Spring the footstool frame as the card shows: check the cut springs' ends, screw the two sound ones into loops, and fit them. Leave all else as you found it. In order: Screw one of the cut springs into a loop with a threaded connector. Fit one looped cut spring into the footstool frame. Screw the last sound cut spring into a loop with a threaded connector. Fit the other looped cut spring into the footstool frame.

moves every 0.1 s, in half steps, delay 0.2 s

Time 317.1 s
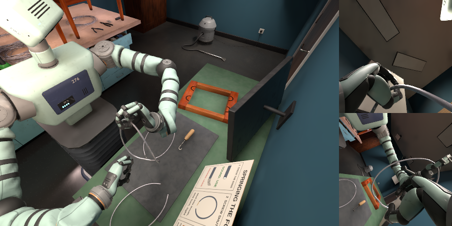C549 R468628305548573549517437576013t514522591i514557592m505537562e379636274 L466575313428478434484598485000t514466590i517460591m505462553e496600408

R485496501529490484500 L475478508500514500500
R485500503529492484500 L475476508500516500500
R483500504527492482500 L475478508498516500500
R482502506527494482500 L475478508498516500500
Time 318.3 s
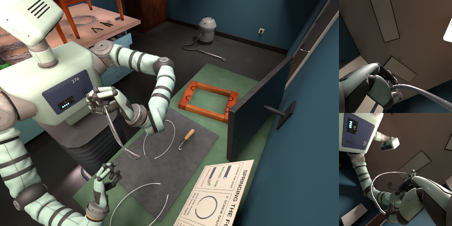C549 R457628306557505582474407524013t514522591i514557592m505537562e376657292 L451562317410478462480598491000t514466590i517460591m505462553e493594401

R494504515524494477500 L484486508500506500500
R498502516524492477500 L488488507500506500500
R506500518522492477500 L493490504498506500500
R512500517520492478500 L495494503498504500500
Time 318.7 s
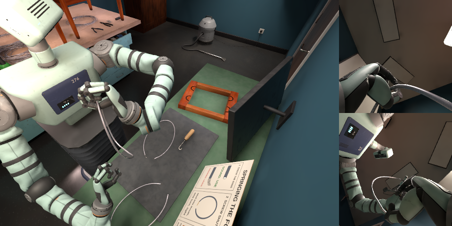C549 R455628308554479582457410505013t514522591i514557592m505537562e378661299 L447559319408478467480598492000t514466590i517460591m505462553e493593400

R509498513512496486500 L498496501500502500500
hold
R497496503500500500500
hold
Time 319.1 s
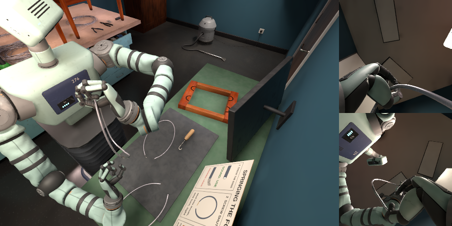C549 R456628311545460580444417490013t514522591i514557592m505537562e385661304 L446559319407478471479598493000t514466590i517460591m505462553e492593399

L497498503
hold
hold
hold
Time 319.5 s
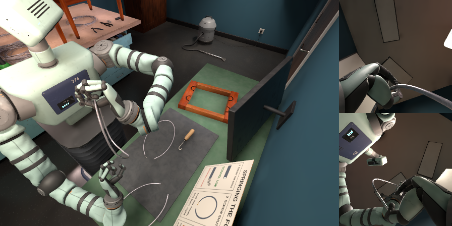C549 R456628311545460580444417490013t514522591i514557592m505537562e385661304 L446559319407478471479598493000t514466590i517460591m505462553e492593399

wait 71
R500496502501498502500i500499500
R502492509504494507500t500502499i500498499
R504488517509492514500t501505498i501495498m500500499e492504500
R505486522510490519500t500501500i500499500m500500501e486506497
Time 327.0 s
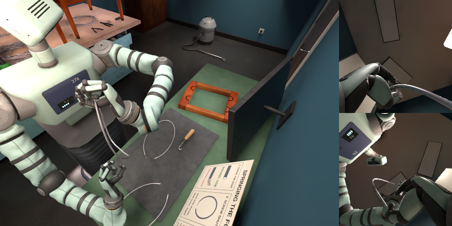C549 R456628311545460580445417489013t514522591i514557592m505537562e385661304 L446559319407478471479598493000t514466590i517460591m505462553e492593399

R505486520510488519500e489508503
R505486520512488519500e491510510 Le499494498
R505486520512490517500t500499500i500501500e490506508
R503490513506494510500
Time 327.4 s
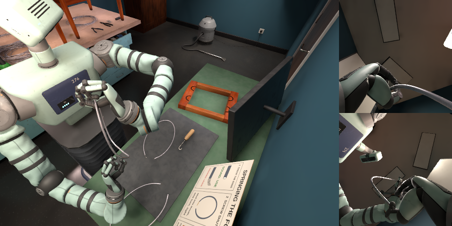C549 R458626315543460581458412479010t514524590i515555591m505537562e383663305 L446559319407478471479598493000t514466590i517460591m505462553e492593399

R499496504501500504500
hold
R498498501500500500500
hold
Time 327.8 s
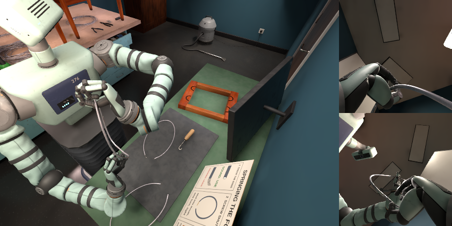C549 R459625317543460581467410473011t514523590i515556591m505537563e381664306 L446559319407478471479598493000t514466590i517460591m505462553e492592399

hold
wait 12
R502492509t500501500i500499500
R505490514t501505499i501496499m500500498
R505490514t500502499i500498499m500500499
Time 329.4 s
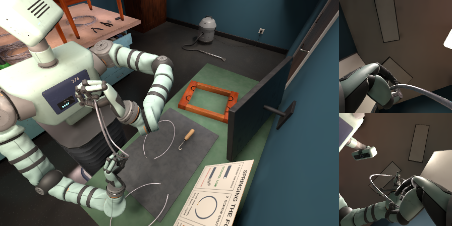C549 R459625317543460581467410473011t514523590i515556591m505537563e381664306 L446559319407478471479598493000t514466590i517460591m505462553e492592399

R503492513t501508497i501493497m500500498e505496495
R502494509t500499500i500499500m500500501e504496493
Rt501504499i501495499m500500499
Rt499497502i499503502m500500502
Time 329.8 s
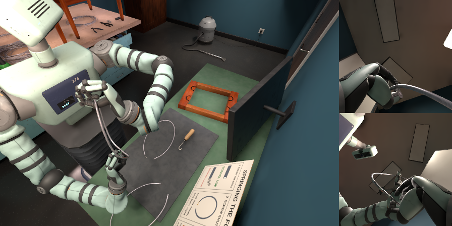C549 R460623320543460581467410473006t515527589i515553590m505537561e381663306 L446559319407478471479598493000t514466590i517460591m505462553e492592399

Rt500499501i500499501m500500501
Rt500502501i500497501
Rt500504501
Ri500495500
Rt500504500i501495500
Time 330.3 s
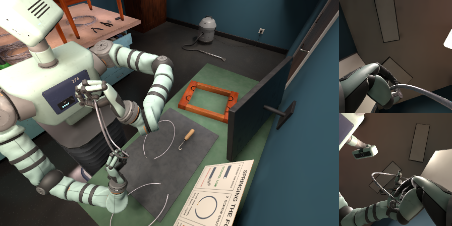C549 R460623320543460581467410473003t515528590i515550591m505537562e381663306 L446559319407478471479598493000t514466590i517460591m505462553e492592399

Rt500503500
Rt500499500i500497500
Rt501508495i501493495m500500499
Rt502517488i503485488m500500497
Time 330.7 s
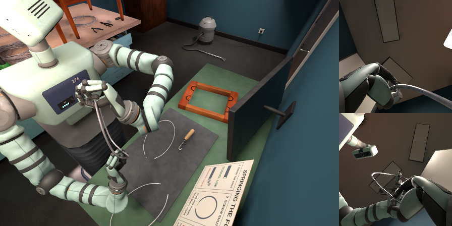C549 R460623320543460581467410473000t515531591i516546592m505537562e381663306 L446559319407478471479598493000t514466590i517460591m505462553e492592399

Rt504523483i505481483
Ri505481484m500500497
Rm500500497
hold
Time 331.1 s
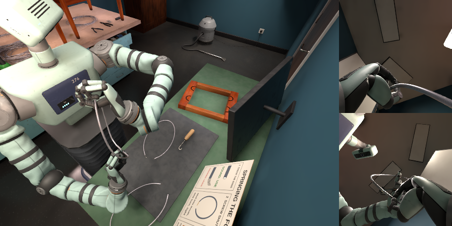C549 R460623320543460581467410473000t515533589i516544590m505537560e381663306 L446559319407478471479598493000t514466590i517460591m505462553e492592399

Rt504521484i505480484m500500497
hold
hold
Rt504523483i505479483m500500498
hold
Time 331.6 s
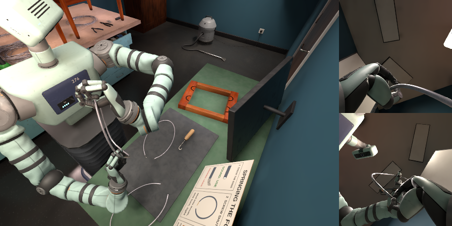C549 R460623320543460581467410473000t515533590i516543591m505537556e381663306 L446559319407478471479598493000t514466590i517460591m505462553e492592399

hold
Rt504524481i505479480m500501499
hold
hold
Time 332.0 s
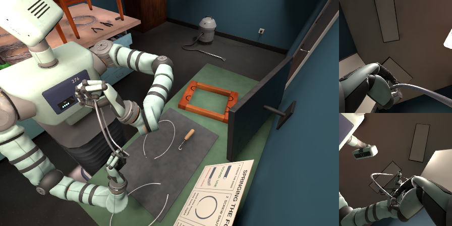C549 R460623320543460581467410473000t515534591i516543592m505537554e381663306 L446559319407478471479598493000t514466590i517460591m505462553e492592399

hold
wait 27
R498496501490502508500
R498496501480502516500
R496496501477502519500
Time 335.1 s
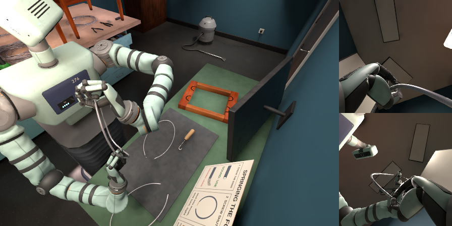C549 R461623320544461581468409474000t515534591i516543592m505538553e381663306 L446559319407478471479598493000t514466590i517460591m505462553e492592399

R496496501476504521500
R498496501477504519500
R498496501475502519500
R498496501474502521500
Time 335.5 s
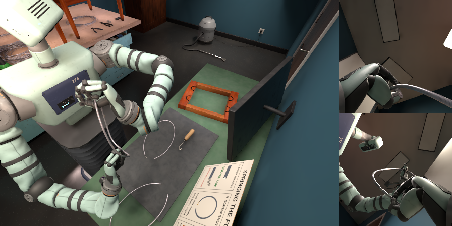C549 R460624320550483585481402491000t515534591i516543592m505538553e376662299 L446559319407478471480598493000t514466590i517460591m505462553e492592399

R500496502477504519500
R500496502477504519500
R497496503477502519500
R497494503477502519500
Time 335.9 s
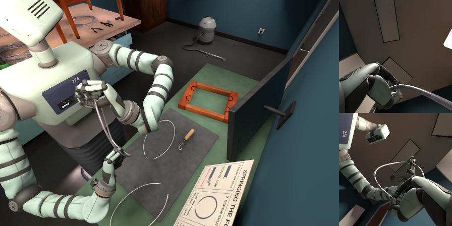C549 R461624320553507585496401510000t515534591i516543592m505538553e371657290 L446559319407478471479598493000t514466590i517460591m505462553e492592399

R500494502475504519500
R500496502475504519500
R499494504477502519500
R499494504476502521500
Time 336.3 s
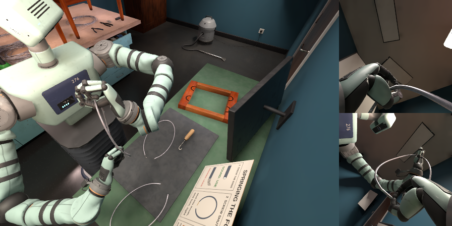C549 R461625320552530580512405528000t515534591i516543592m505538553e367650282 L446559319407478471479598493000t514466590i517460591m505462553e492592399

R500494502477504519500
R499494504477502519500
R499494506474502521500e505448470
R499494504474502521500
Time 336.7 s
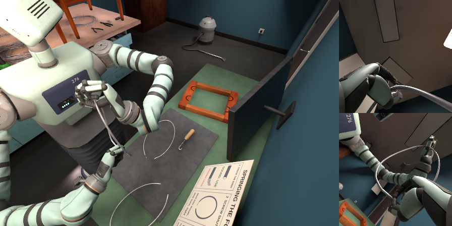C549 R461625320547551572526414544000t514534591i516543592m505538553e366640273 L446559319407478471479598493000t514466590i517460591m505462553e492592399

R499494504477502519500
R499496504475504519500
R499496504475504519500
R501494504477502519500
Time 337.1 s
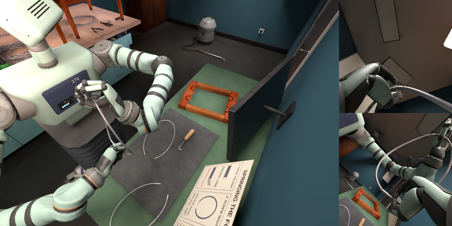C549 R460625320539570560539429558000t514534591i516543591m505538553e366628267 L446559319407478471479598493000t514466590i517460591m505462553e492592399

R501494504476502521500t505522482i504481484
R501494504474502521500t505520485i504483487
R499494504475502519500t504508497i501494497m500500501
R499496504477504519500t504496505i498508506m500499504
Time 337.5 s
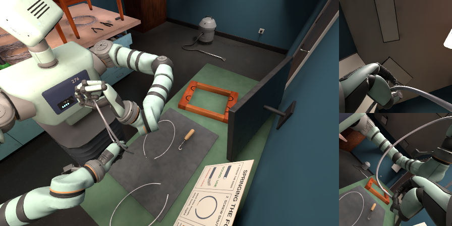C549 R460626320528585545550447569000t511540587i517536587m505538553e369615263 L446559319407478471479598493000t514466590i517460591m505462553e492592399

R501496504477504519500t504496504m500499506
R501494506474502521500m500499506
R499496506474502521500m500500505
R501496504475504519500
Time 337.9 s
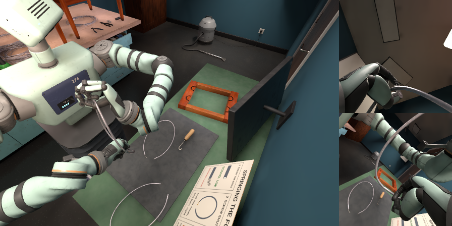C549 R460626320516595528558469575000t509538589i517539590m505536558e374603262 L446559319407478471479598493000t514466590i517460591m505462553e492592399

R501496504477504517500
R499496504487502511500t505498501i500504501m500500501
hold
Rt504497501
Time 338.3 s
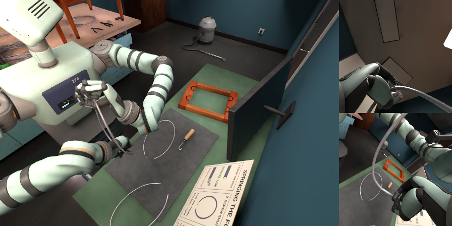C549 R460626320503599510563490577000t509538589i517539590m505537561e380593264 L446559319407478471479598493000t514466590i517460591m505462553e492592399

R498496501t504498500i500503501
Ri501503501
Rm500500499
R501498504
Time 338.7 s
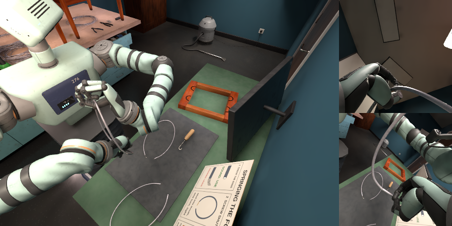C549 R460626319502599510563491577000t510537589i517540590m505536562e381592264 L446559319407478471479598493000t514466590i517460591m505462553e492592399

Rm500500498
Rm500500497
R499496504t503498500i501503501
Rm500500498
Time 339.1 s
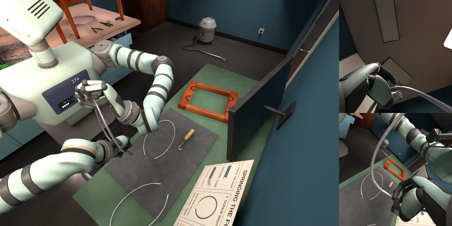C549 R460626320502599510563491577000t510537589i518541589m505536560e381592264 L446559319407478471479598493000t514466590i517460591m505462553e492592399

Ri501503501
Rm500500499
hold
Rt502507496i501495496
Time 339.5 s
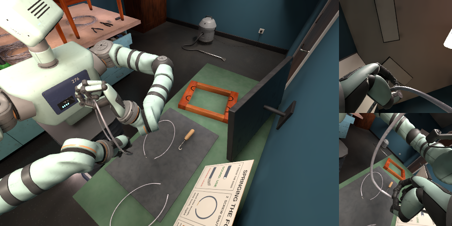C549 R460626320502599510563491577000t512536589i519544590m505536558e382592265 L446559319407478471479598493000t514466590i517460591m505462553e492592399

Rt504515490i503487490m500500499
Rt505519485i503483486m500500498
Rt504513490i502489492m500500497
Rt503500500i502501502
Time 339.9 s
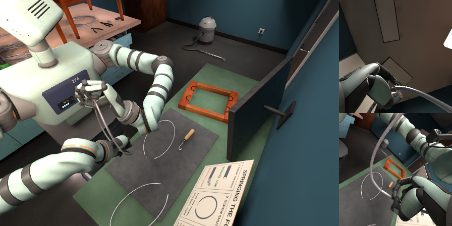C549 R460626320502599510563491577000t510542585i517538586m505537557e382592265 L446559319407478471479598493000t514466590i517460591m505462553e492592399

Rt502490505i501511508m500501498
Rm500500502
Rt501492504i502507504m500500504
Rt502497501i501502501
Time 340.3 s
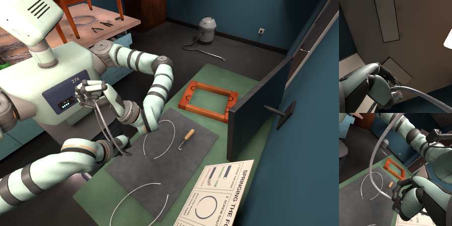C549 R460626320502599510563491577000t510540586i519540589m505537554e382592265 L446559319407478471479598493000t514466590i517460591m505462553e492592399

Rt502509495i500491494
Rt504518488i502484487m500500499
Rt505521484i505481483m500500498
Rt505518487i506485487m500500497
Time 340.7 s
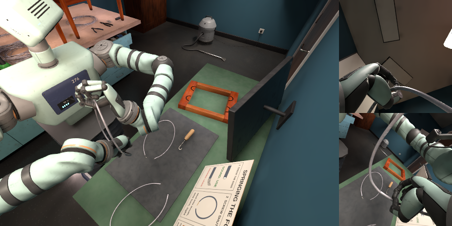C549 R460626320502599510563491577000t512536588i516543590m505537558e382592265 L446559319407478471479598493000t514466590i517460591m505462553e492592399

Rt504513491i505488491
Rt503509494i504491494m500500498
Rt503505497i504496497m500500498
Rt502500500i503500500m500500498
Rt501499500i502501501m500501498
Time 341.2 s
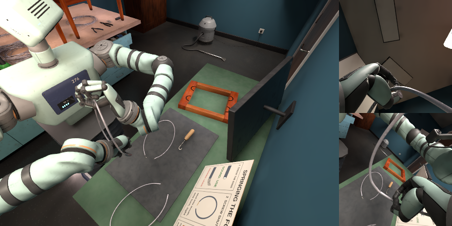C549 R460626320502599510563491577000t511536589i516543590m506537555e382592265 L446559319407478471479598493000t514466590i517460591m505462553e492592399

Ri499502501m500501500
Rm500500502
Rt501507495i499492494m500499503
Rt504515489i503486489
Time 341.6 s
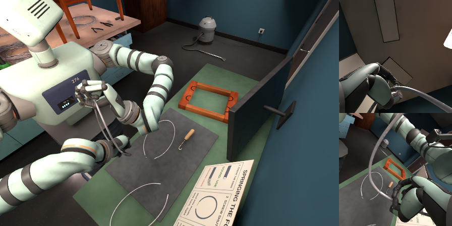C549 R460626320502599510563491577000t512535589i519544591m506538553e382592265 L446559319407478471479598493000t514466590i517460591m505462553e492592399

Rt505518485i505483485m500501499
Rt504514490i506487490m500500498
Rt503510493i505491493m500500498
Rt503506496i502494496m500500498
Rt502501499i503499499m500500498
